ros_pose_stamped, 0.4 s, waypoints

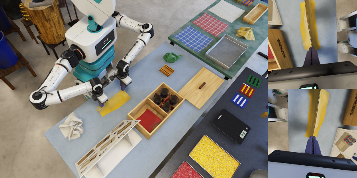R 297 -296 106, 1 0 -100, 97 -25 0, 2. L 347 -101 105, 0 0 -100, -97 24 0, 2. Base. Camera 758 -686 1211, -26 48 -84, 85 53 4
right_pose: {position: {x: 0.2970, y: -0.2963, z: 0.1063}, orientation: {x: 0.789, y: 0.614, z: 0.003, w: 0.001}}
right_gripper: {position: 0.0022}
left_pose: {position: {x: 0.3472, y: -0.1006, z: 0.1051}, orientation: {x: 0.615, y: -0.789, z: 0.000, w: 0.001}}
left_gripper: {position: 0.0020}
base: {forward: 0.0000, left: 0.0000, turn_left: 0.000}

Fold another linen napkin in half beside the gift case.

right_pose: {position: {x: 0.2959, y: -0.2834, z: 0.1453}, orientation: {x: 0.790, y: 0.613, z: 0.000, w: 0.000}}
right_gripper: {position: 0.0016}
left_pose: {position: {x: 0.3465, y: -0.0861, z: 0.1442}, orientation: {x: 0.615, y: -0.789, z: -0.001, w: 0.001}}
left_gripper: {position: 0.0000}
base: {forward: 0.0000, left: 0.0001, turn_left: 0.000}
